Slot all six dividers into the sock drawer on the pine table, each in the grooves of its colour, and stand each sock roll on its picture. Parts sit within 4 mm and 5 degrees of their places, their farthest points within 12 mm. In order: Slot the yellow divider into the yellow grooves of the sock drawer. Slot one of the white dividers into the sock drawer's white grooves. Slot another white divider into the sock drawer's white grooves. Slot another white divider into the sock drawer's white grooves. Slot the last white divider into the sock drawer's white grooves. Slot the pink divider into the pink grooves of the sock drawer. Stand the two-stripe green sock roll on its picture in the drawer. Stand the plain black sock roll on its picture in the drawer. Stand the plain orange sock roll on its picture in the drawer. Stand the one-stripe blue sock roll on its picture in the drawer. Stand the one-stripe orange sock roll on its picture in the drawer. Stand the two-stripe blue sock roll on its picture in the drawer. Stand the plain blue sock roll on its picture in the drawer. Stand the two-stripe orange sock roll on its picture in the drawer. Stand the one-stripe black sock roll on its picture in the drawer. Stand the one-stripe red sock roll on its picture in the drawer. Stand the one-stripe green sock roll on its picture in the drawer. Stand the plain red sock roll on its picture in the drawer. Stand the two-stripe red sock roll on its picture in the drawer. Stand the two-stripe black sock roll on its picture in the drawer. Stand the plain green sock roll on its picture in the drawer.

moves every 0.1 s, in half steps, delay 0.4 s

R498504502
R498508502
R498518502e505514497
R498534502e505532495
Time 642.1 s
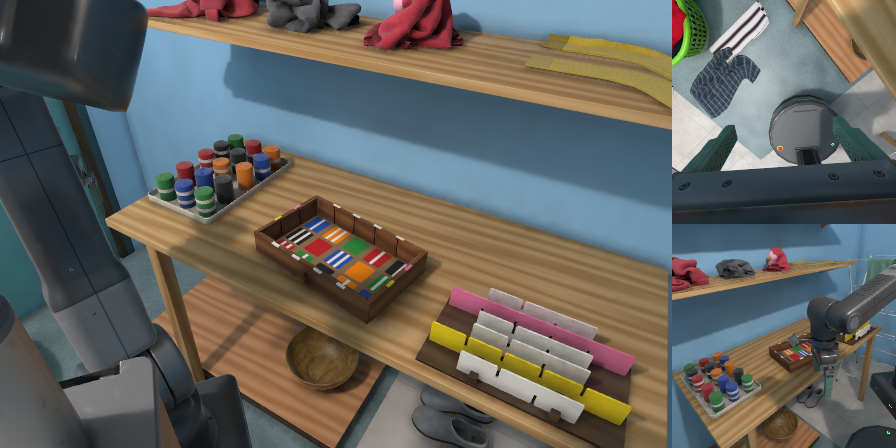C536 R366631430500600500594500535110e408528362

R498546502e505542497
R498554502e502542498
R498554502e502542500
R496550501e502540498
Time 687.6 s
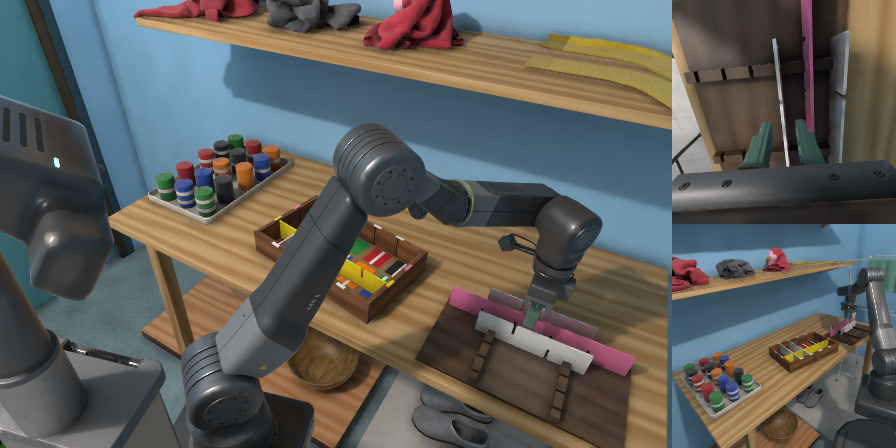C536 R599667397499600500552500585027e513573382

hold
R496514499
R497528497
R498540498
R498544500
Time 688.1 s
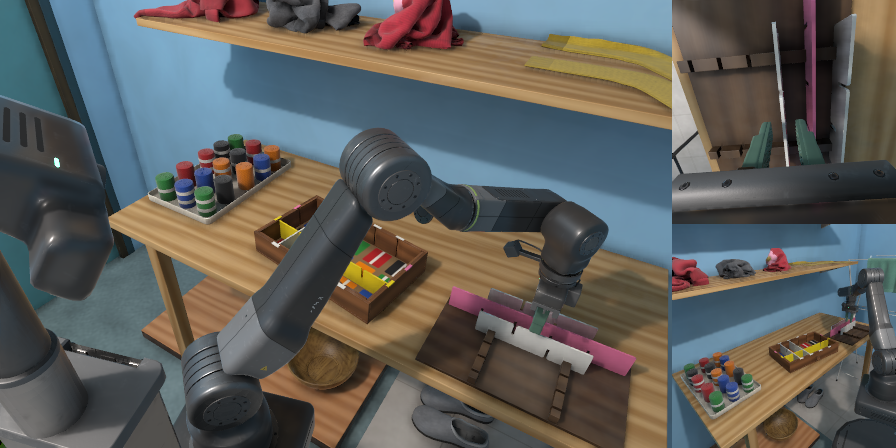C536 R600668396500600500552500585027e514574382

R496542499
R498532500
R498518500
hold
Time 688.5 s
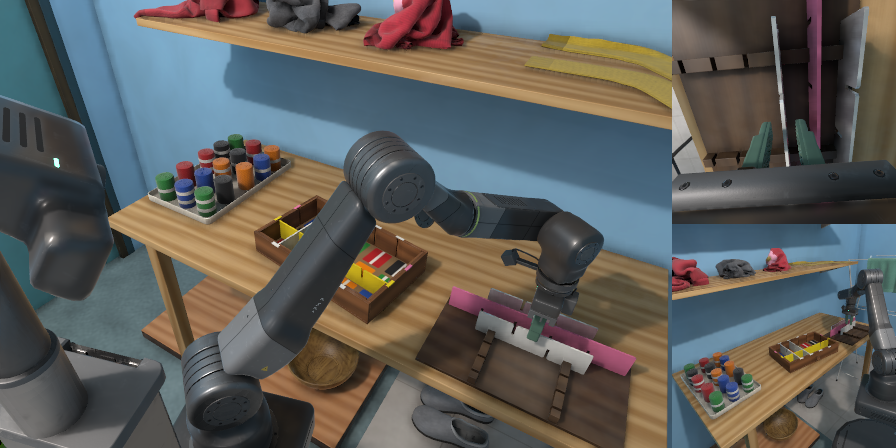C536 R600675396500600500552500585027e515575382

hold
R496500499500500500474
hold
R498500500
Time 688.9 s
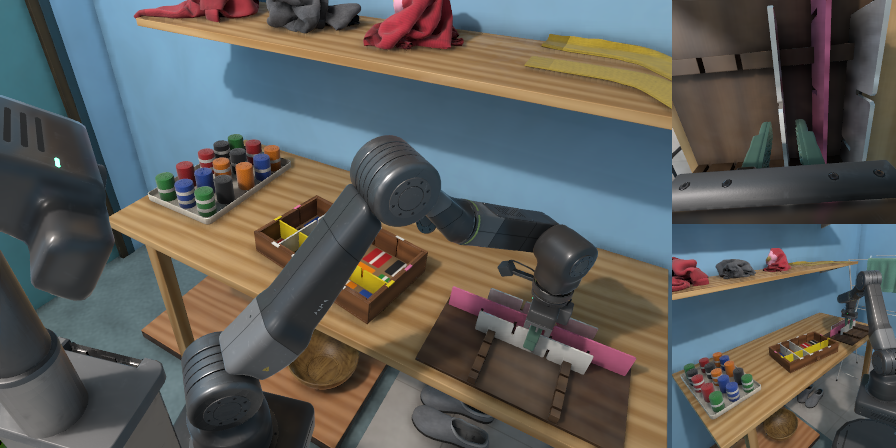C536 R600680396500600500552500585027e517577383

hold
hold
hold
hold
hold
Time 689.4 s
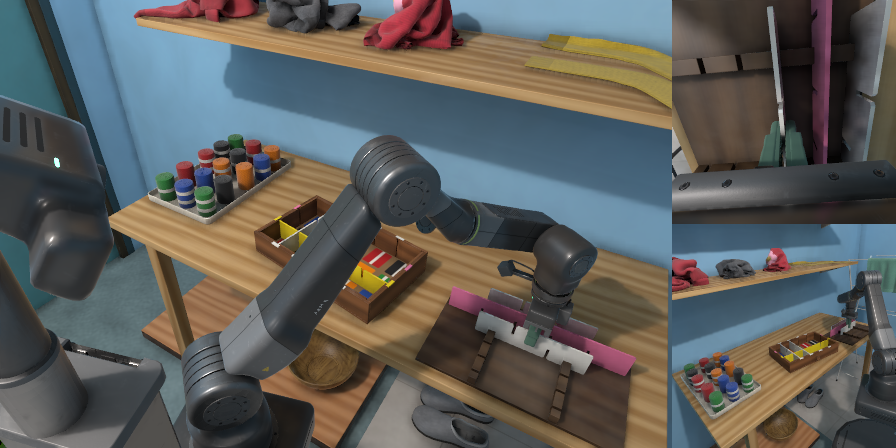C536 R600680396500600500552500585004e517577383

R498486500
R498468500
R498442500
R493424503
R474422515500504500500
R452434532500508500500
R432454548502522500500
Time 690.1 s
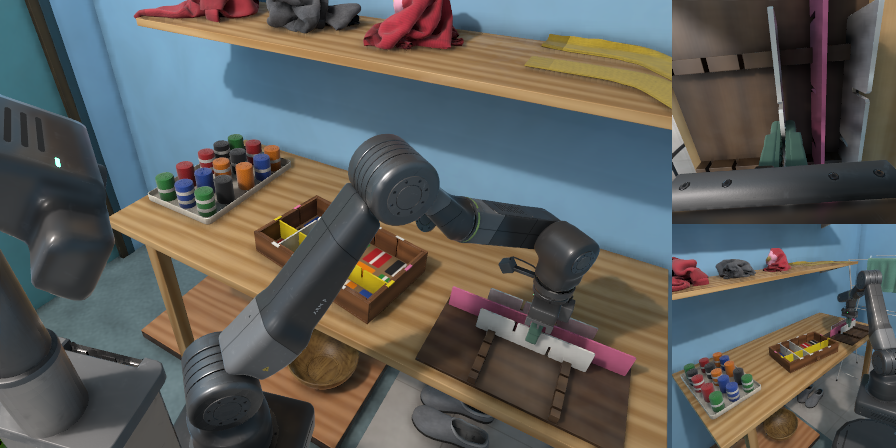C536 R600677396500600500552500585004e516576383

R417474557502536500500
R410488563502546500500
R407494565502554498500
R410498563504558499500
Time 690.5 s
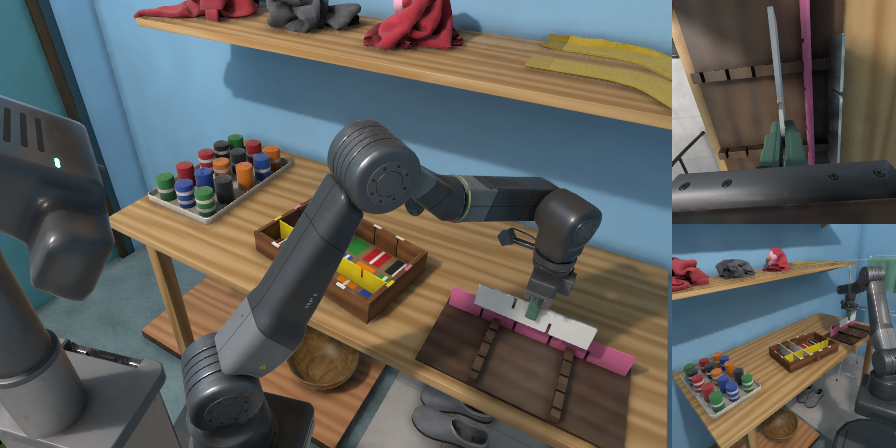C536 R593660401501600500556500583004e504568382

R408500563504560499500
R410500563504560501500
R410500563504560501500
R408502563504560501500
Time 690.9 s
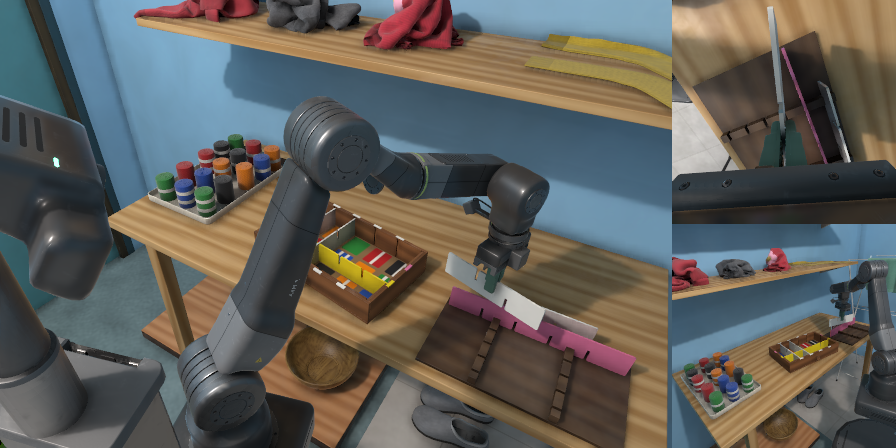C536 R577658413502600501579498561004e493562384

R408502563504560501500
R410500563506558501500
R410500563506558501500
R408500563506560501500
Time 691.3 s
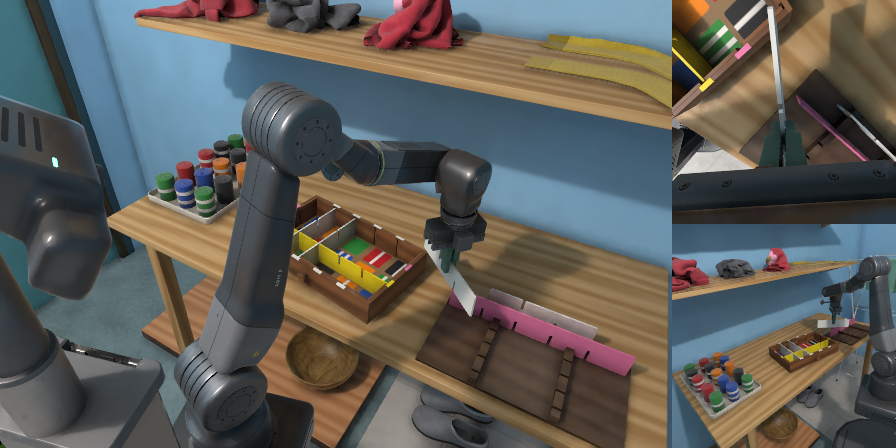C536 R557657427503600503598497521004e481558384

R410502563506560501500
R410504563505554503500
R412504562505546503500
R422506554504532501500
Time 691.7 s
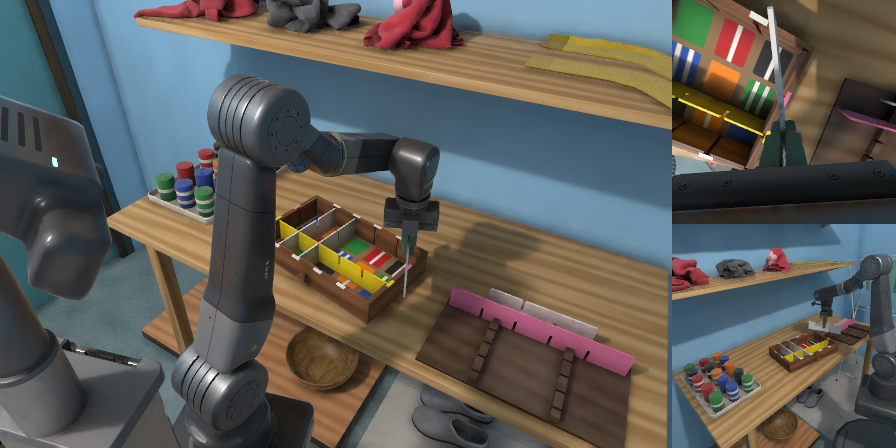C536 R535657442505600505596497472004e469555385

R437510543502518500500
R459514528502508502500
R476512515
R488508506500502500500
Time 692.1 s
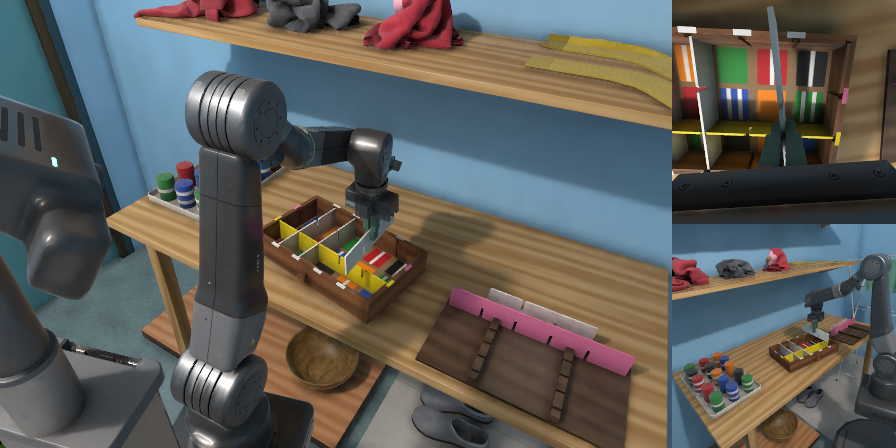C536 R519658454506600506581499441004e465555386

hold
R498502500
hold
R498502500
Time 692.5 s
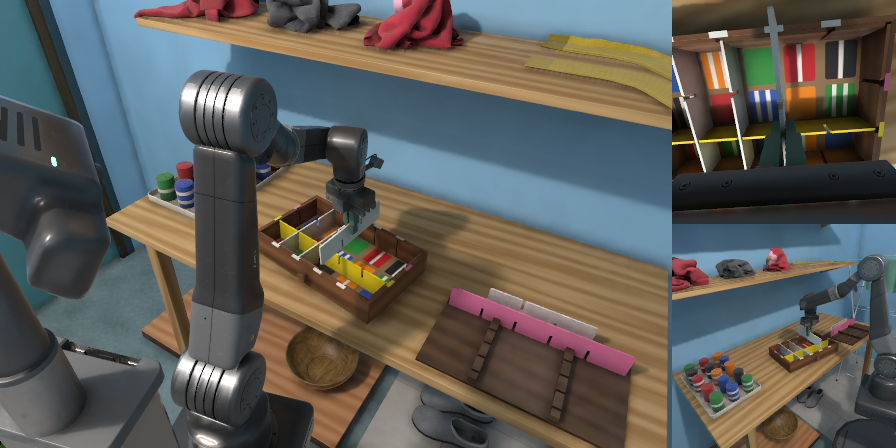C536 R509660461505600507575500434004e462556389

R498508500
R498516500
R498520500
R498518500
R497516497
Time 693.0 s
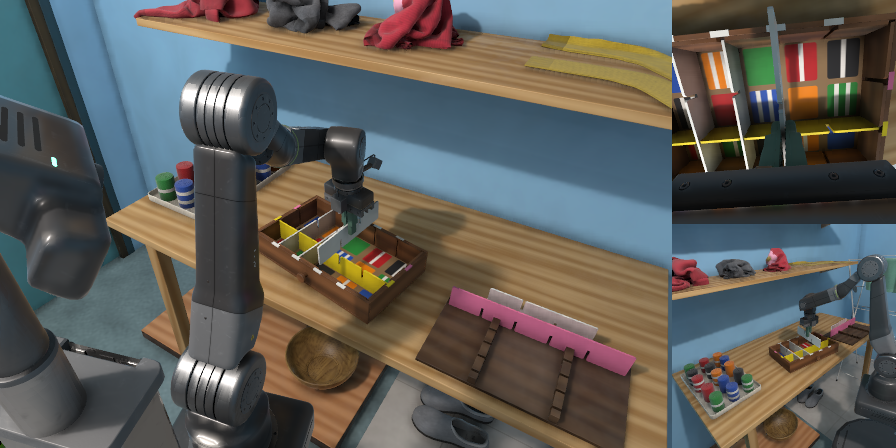C536 R509661461506600506575500433004e462556390

R495516495
R495516497498500502500
R496516499497500503500
R496518499495500503500
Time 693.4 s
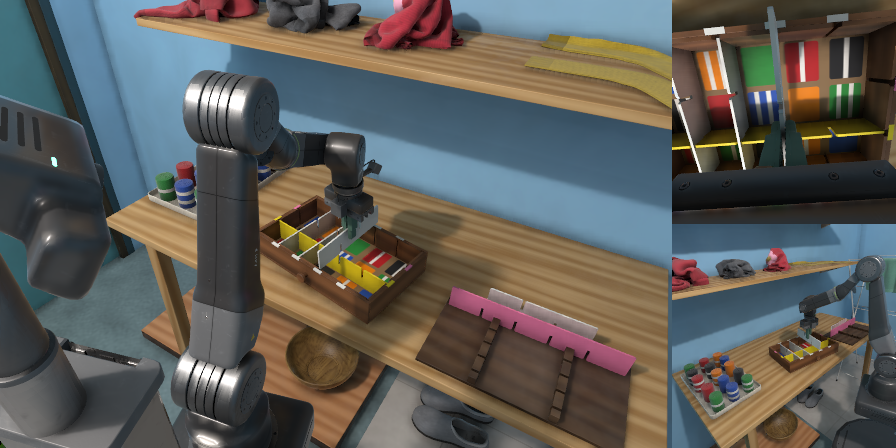C536 R509664461506600506575500433004e463556391

R498520500495500503500
R498526500494500507500
R500530502492500506500
R500534502495500505500
